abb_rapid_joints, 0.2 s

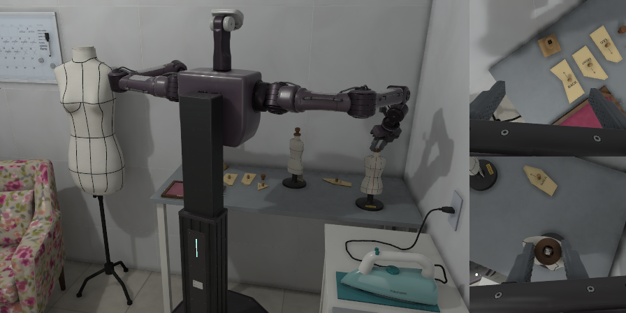R joints 64 96 -67 81 -69 26 -140, 435 -560 280, 37 31 -87, 65 -76 0, 35. L joints 74 96 -63 132 -75 3 -77, 401 330 318, 35 -15 -92, -43 -90 -1, 110. Torso joints 850. Base. Camera -1283 -713 816, 84 42 -34, 44 -90 0
T_ROB_R: MoveAbsJ [64.0,96.2,-66.7,81.4,-69.2,26.2,-139.9], vmax, fine, tool0;
T_ROB_R: g_MoveTo 34.9;
T_ROB_L: MoveAbsJ [73.8,96.2,-63.1,132.3,-74.9,3.2,-77.3], vmax, fine, tool0;
T_ROB_L: g_MoveTo 110.0;
Set_torso [850.3];
Set_base [0.0,0.0,0.0];

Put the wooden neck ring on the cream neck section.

T_ROB_R: MoveAbsJ [63.8,96.4,-67.0,81.5,-68.7,26.4,-139.7], vmax, fine, tool0;
T_ROB_R: g_MoveTo 47.9;
Set_base [-0.1,0.0,0.0];
